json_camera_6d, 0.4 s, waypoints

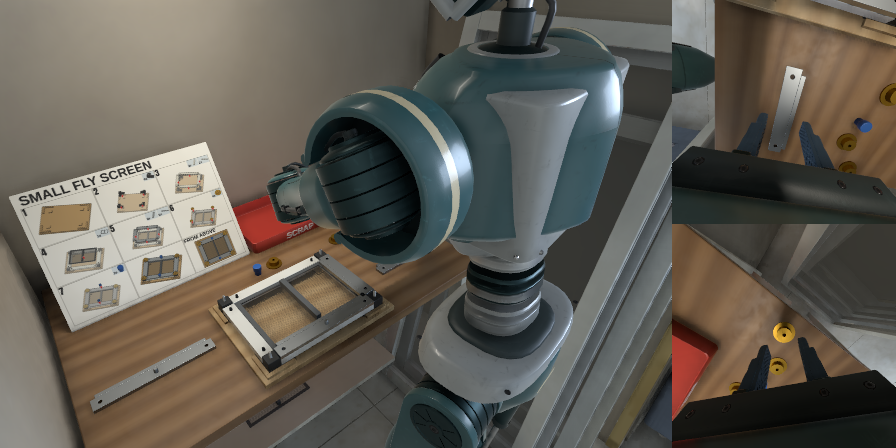R 137 -80 1199, 4 84 54, 100 -1 -5, 39. L 158 32 1024, 3 85 53, -61 -40 68, 45. Base. Camera 1479, -4 -84 -54
{"right": {"position": [0.137, -0.080, 1.199], "rotation": [0.032, -0.544, 0.838, 0.999, -0.013, -0.047], "gripper": 0.039}, "left": {"position": [0.158, 0.032, 1.024], "rotation": [-0.791, 0.346, -0.504, -0.611, -0.403, 0.682], "gripper": 0.045}, "base": [0.000, 0.000, 0.000]}

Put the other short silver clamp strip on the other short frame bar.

{"right": {"position": [0.136, -0.080, 1.198], "rotation": [0.032, -0.544, 0.838, 0.999, -0.013, -0.047], "gripper": 0.039}, "left": {"position": [0.164, 0.026, 1.034], "rotation": [-0.792, 0.351, -0.500, -0.610, -0.409, 0.678], "gripper": 0.045}, "base": [0.000, 0.000, 0.000]}
